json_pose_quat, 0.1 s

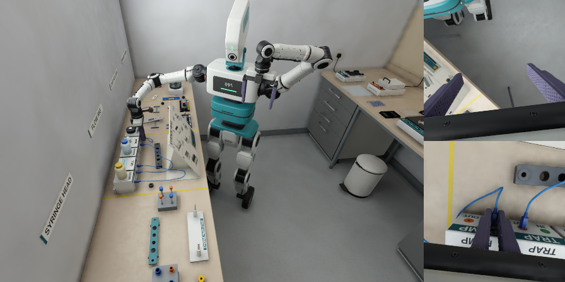R 445 -447 48, -2 3 -100, 83 56 0, 13. L 307 213 409, 0 0 -100, 0 100 0, 128. Base. Camera 1316 442 985, -70 -33 -63, -43 90 2
{"right": {"position": [0.445, -0.447, 0.048], "rotation": [0.018, -0.468, -0.883, -0.010], "gripper": 0.013}, "left": {"position": [0.307, 0.213, 0.409], "rotation": [0.000, 0.000, -1.000, 0.000], "gripper": 0.128}, "base": [0.000, 0.000, 0.000]}

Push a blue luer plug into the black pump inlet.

{"right": {"position": [0.443, -0.445, 0.048], "rotation": [0.022, -0.468, -0.883, -0.009], "gripper": 0.026}, "left": {"position": [0.306, 0.213, 0.409]}}
